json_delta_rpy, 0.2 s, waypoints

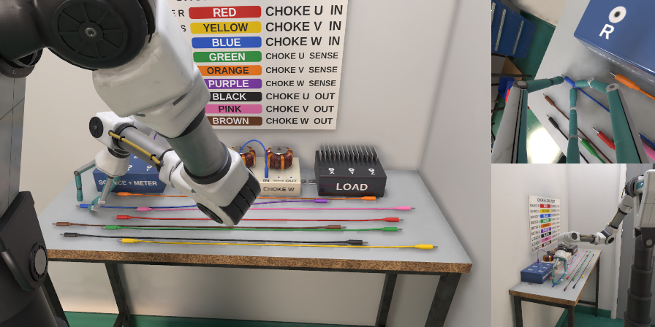R 519 37 17, 13 55 -83, -19 -80 -56, 21, tips 0 -29 200, 10 6 199, -9 6 199. Base. Camera -383 -293 616, 86 -10 -50, -14 -99 -3

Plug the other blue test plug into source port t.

{"arm": {"position": {"x": 0.0, "y": -1.6, "z": 1.8}, "rotation": {"roll": 12.4, "pitch": -3.0, "yaw": -0.3}, "thumb": {"thumb_x": 0.0, "thumb_y": 0.1, "thumb_z": 0.0}, "index": {"index_x": 0.6, "index_y": 0.4, "index_z": 0.3}, "middle": {"middle_x": -0.3, "middle_y": 0.1, "middle_z": 0.1}}, "base": {"forward": 0.0, "left": 0.5, "turn_left": 0.0}}
